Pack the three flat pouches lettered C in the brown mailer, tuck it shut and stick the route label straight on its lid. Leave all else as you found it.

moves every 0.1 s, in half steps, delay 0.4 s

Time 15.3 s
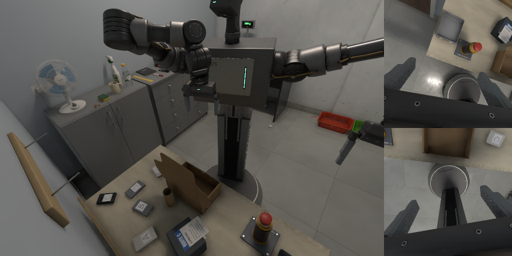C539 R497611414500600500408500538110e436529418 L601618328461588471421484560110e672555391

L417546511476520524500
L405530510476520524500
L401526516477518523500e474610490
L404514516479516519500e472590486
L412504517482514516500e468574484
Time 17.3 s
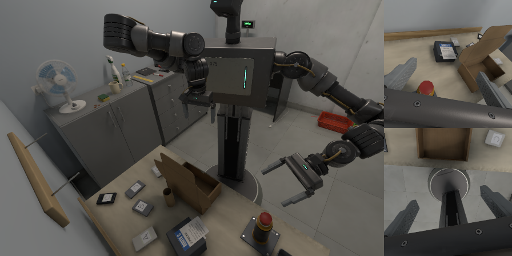C539 R493624413499600498410499544110e435532417 L545641339411545490486494599099e659623382

R436592509495512504500e468564494 L420546501494542492500e379458432
R429584509492510503500 L414554496492532493500e376464447
R421582515494508505500 L411554496491528495500e371462458
R418576518492508506500 L411554496491526495500e362464472
R416574522492510506500 L416550496491522495500e357468481
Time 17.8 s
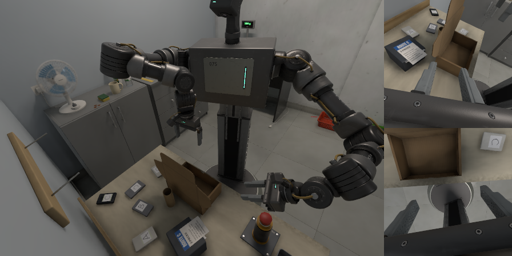C539 R477651413496600495417500556110e428550411 L525652344424551541546496589040e627620358

R415572520492512506500 L449532496495512496500
R416572519492516506500 L483510498
R419570519492518506500
R418568518493520508500
R413570519493522508500 L503500500500500500500
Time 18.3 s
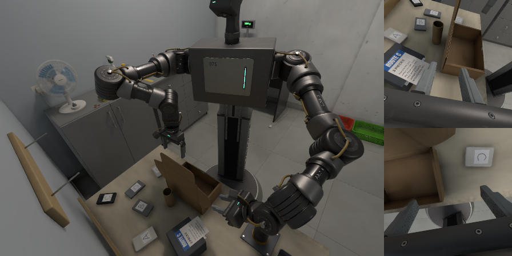C539 R453674418491599488423500564110e408575420 L501666343439557555567500574040e587609348

R418566518495522506500
R446542511495516504500
hold
hold
hold
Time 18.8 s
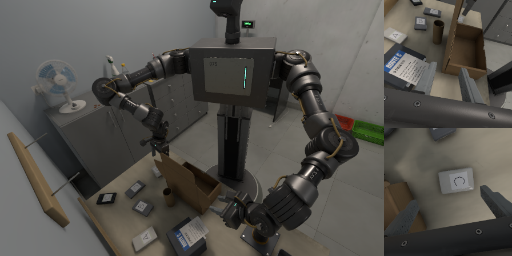C539 R430694423482597486437500578110e392592442 L502666343439557555567500574040e587609348

hold
L497500500
R498516501
R500544500
R502560499
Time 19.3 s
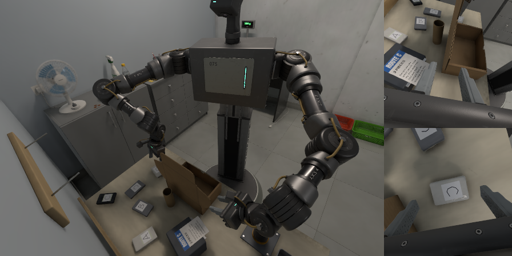C539 R428695423481597485439500579110e391594445 L502666343439557555567500574040e587609348

R502556499
R500548500
R500536500
R500522500
R500508500
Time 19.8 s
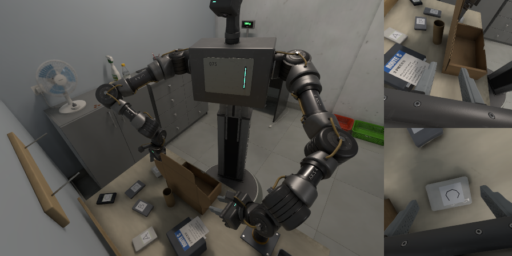C539 R428705423481597485439500579110e391600446 L502666343439557555567500574040e587609348

hold
hold
R501500502500500500472
hold
hold
